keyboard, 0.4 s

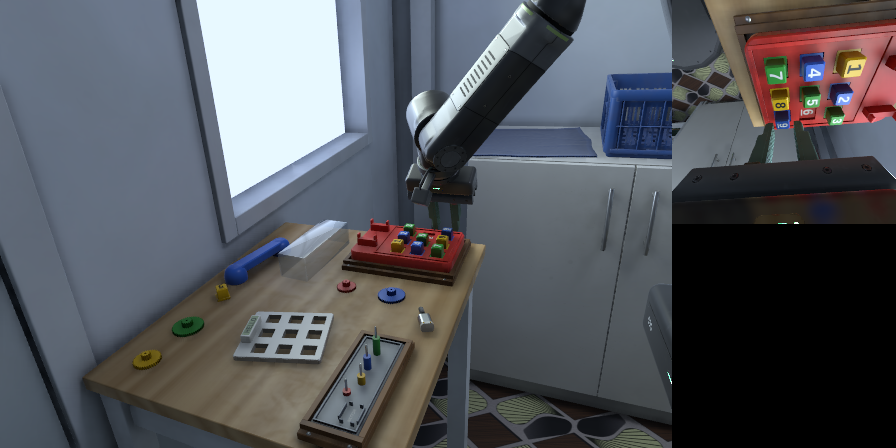R 174 364 819, 16 92 35, -91 0 42, 25. Camera 430, -3 39 92, 100 8 0

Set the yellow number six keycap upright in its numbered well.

> a71 r22 s23 q8 j1 z4
